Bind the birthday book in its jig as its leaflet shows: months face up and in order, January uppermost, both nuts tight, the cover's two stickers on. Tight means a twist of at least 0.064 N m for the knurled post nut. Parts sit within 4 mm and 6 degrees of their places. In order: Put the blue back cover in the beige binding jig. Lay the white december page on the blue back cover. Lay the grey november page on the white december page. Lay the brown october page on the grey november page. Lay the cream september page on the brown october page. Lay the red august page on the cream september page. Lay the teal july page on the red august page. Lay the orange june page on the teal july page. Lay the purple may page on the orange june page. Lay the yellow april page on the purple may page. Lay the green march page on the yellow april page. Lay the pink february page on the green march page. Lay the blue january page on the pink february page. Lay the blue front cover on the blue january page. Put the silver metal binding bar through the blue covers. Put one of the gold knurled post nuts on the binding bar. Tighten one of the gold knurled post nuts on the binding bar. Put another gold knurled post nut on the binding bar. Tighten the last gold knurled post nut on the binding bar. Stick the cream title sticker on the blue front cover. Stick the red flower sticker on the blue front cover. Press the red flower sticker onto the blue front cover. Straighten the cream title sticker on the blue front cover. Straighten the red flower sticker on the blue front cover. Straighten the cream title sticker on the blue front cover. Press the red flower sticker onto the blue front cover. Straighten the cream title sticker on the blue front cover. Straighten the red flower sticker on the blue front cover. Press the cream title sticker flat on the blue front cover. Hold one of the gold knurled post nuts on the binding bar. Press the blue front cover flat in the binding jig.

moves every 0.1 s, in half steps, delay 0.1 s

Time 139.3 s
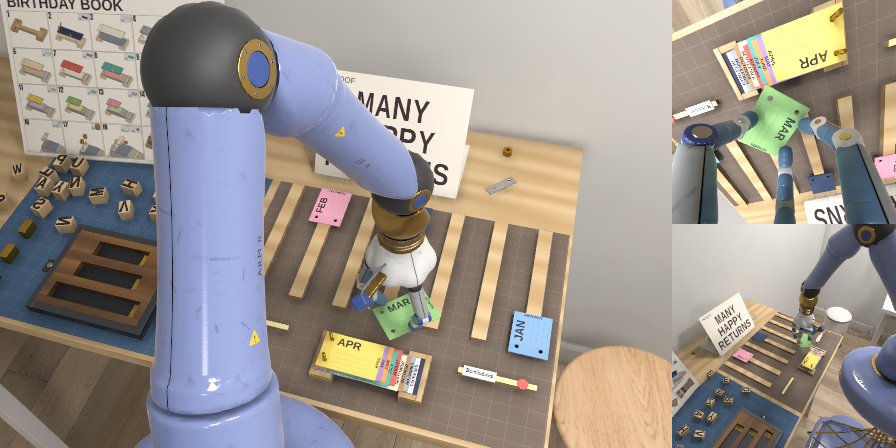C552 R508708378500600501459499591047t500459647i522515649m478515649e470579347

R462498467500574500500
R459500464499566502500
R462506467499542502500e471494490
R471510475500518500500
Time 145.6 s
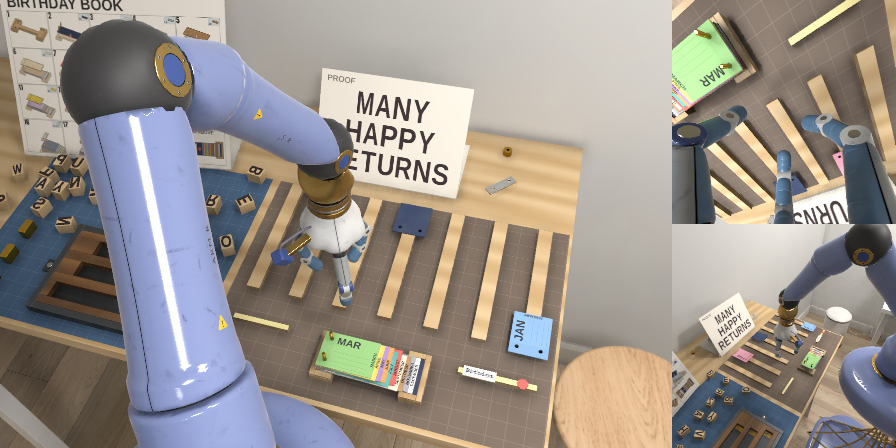C552 R485709396500600500472500596063t500445647i527516647m472516647e454584352

R489502569502438501500e512524524
R489502569500438500500
R486502570500440500500
R488502573502442501500
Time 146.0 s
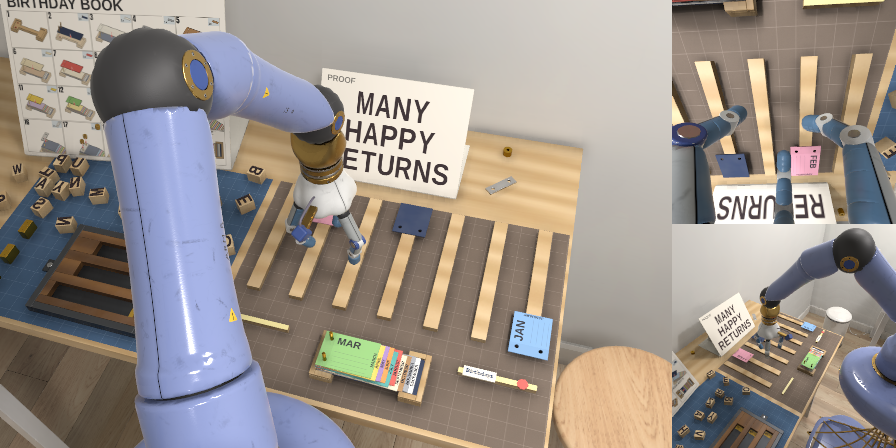C552 R482710411500600499431501572063t500445647i527516647m472516647e456591357

R489502575502444501500
R487502579502446501500
R485508585503460499500
R486518583503474499500
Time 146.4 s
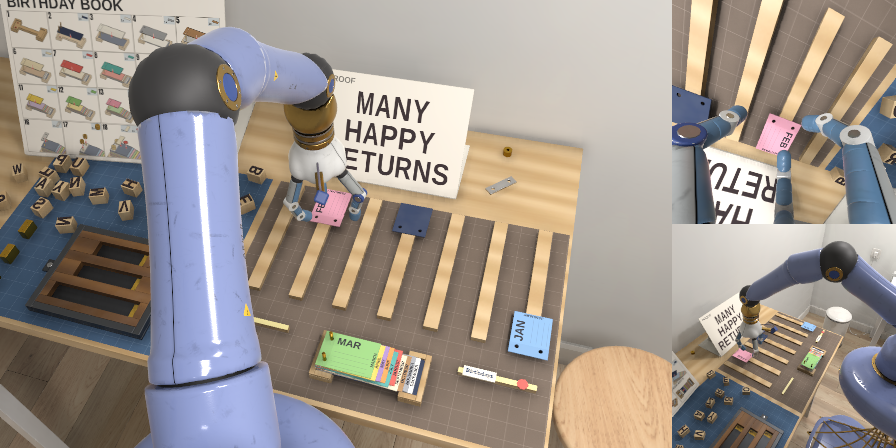C552 R479710426500600499409500541063t500445647i527516647m472516647e459600364

R491530553502486501500
R498536521
R500524504
hold
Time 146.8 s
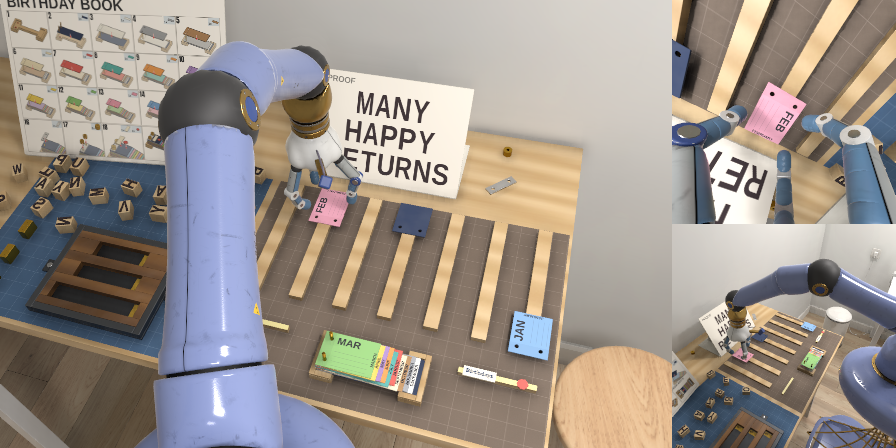C552 R477717438500600499404500529063t500445647i527516647m472516647e461612370

hold
hold
hold
R498508499
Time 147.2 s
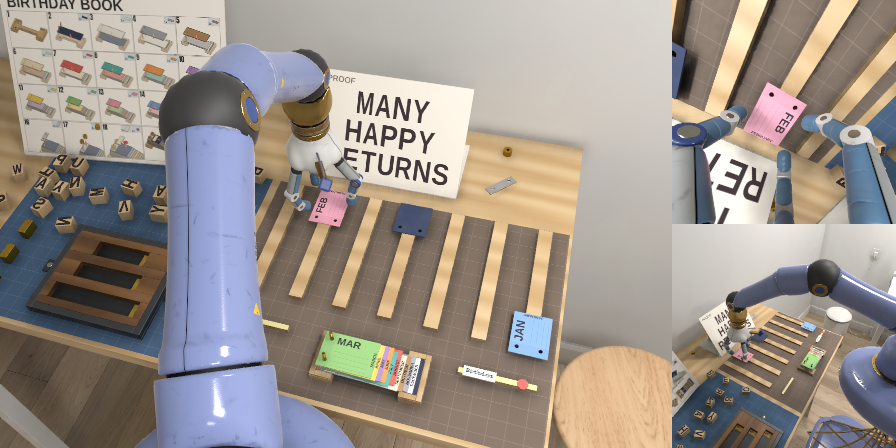C552 R477717438500600500404500529063t500445647i527516647m472516647e461612370

R496518498
R496518498
R499514497
R501510498
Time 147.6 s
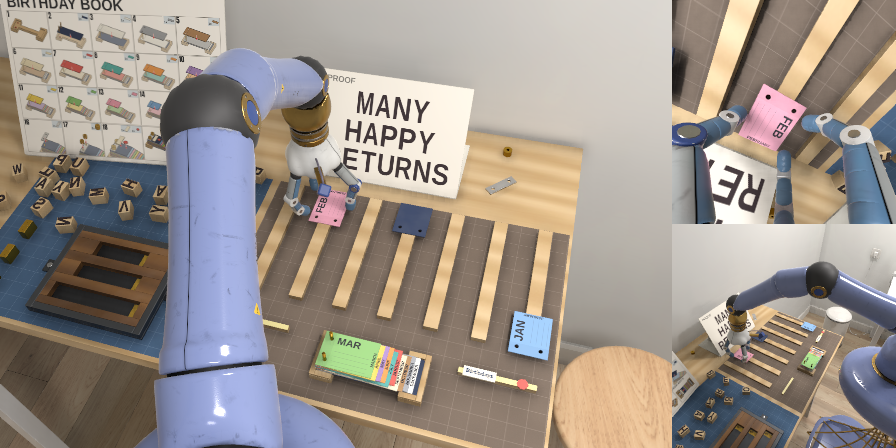C552 R476720438500600500404500529063t500445647i527516647m472516647e461614371

R502506501
hold
R500500500
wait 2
Rt500514500i495497501m505497501
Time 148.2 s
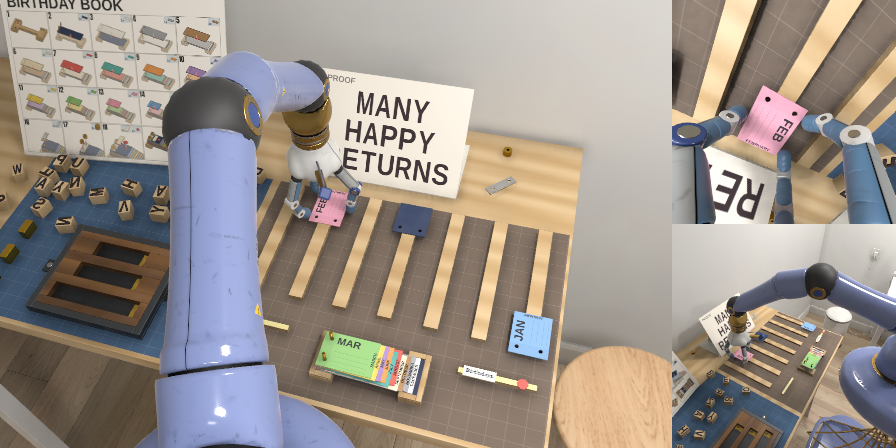C552 R477721438500600500404500529063t500445647i527516647m472516647e461615371

hold
Rt500514500i494497500m506497500
Rt500514499i494496499m506496499
Rt500514498i493495499m507495499
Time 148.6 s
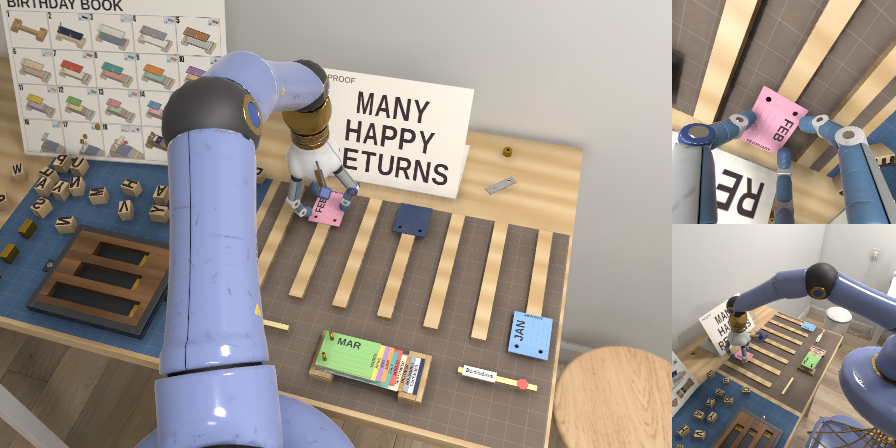C552 R477721438500600500404500529050t500457647i524514648m476514648e461615371

Rt500516497i494495499m506494499
Rt500517496m506492498
Rt500518495
Rm506491497
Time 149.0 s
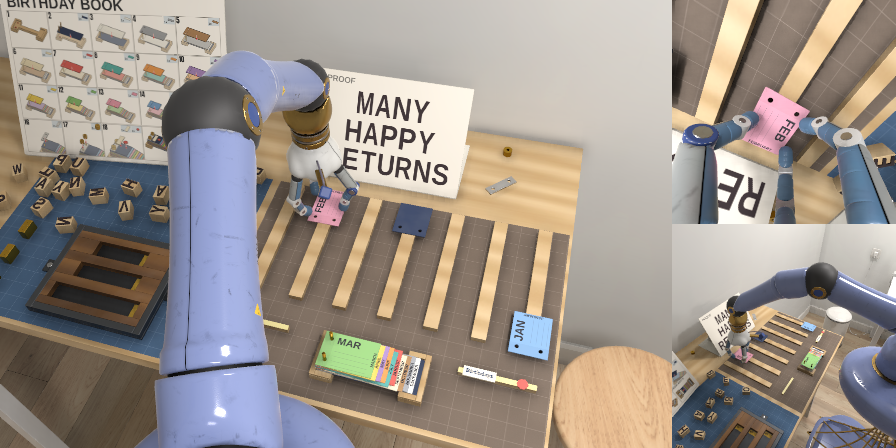C552 R477721438500600500404500530048t500460647i523516649m477516649e461614371

hold
hold
R498484499e491492496
R499464497500502500500
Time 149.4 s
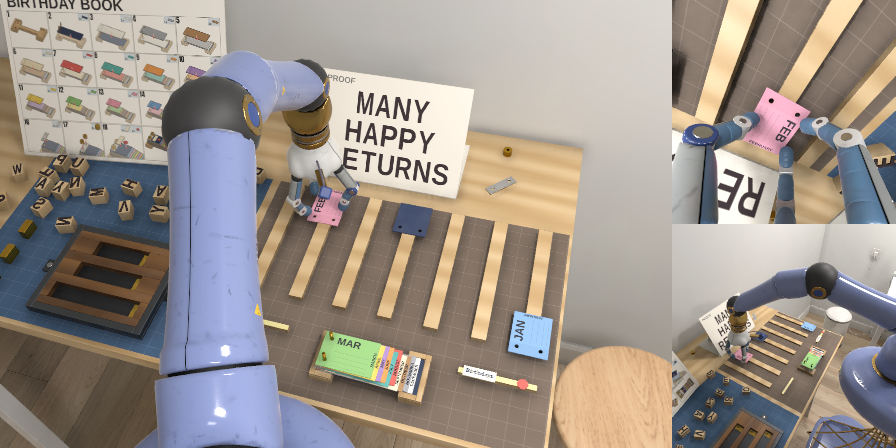C552 R477721438500600500404500530048t500460647i522517649m477517649e461614371

R503444482500512500500
R507436462500524500500
R512454438500540500500
R517482423500550500500
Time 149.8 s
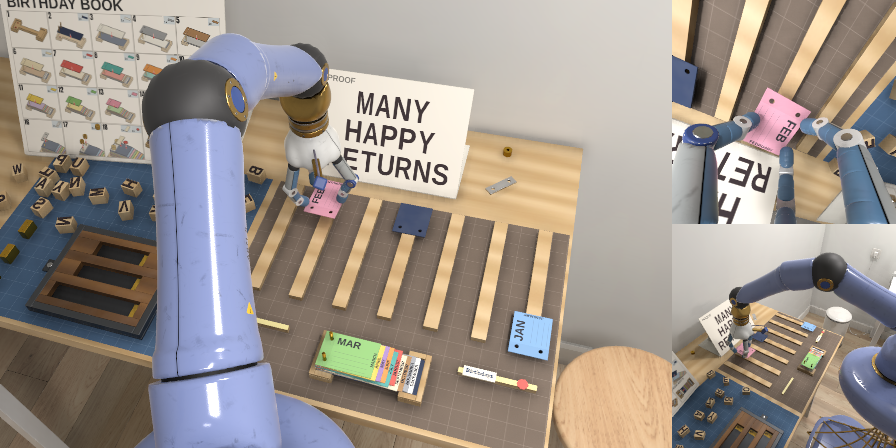C552 R477710434500600501408500538048t500461647i522517649m477517649e459605367

R518496419497556501500
R517498421497560501500
R515498426498562499500e481468473
R515498426498564499500e480472475
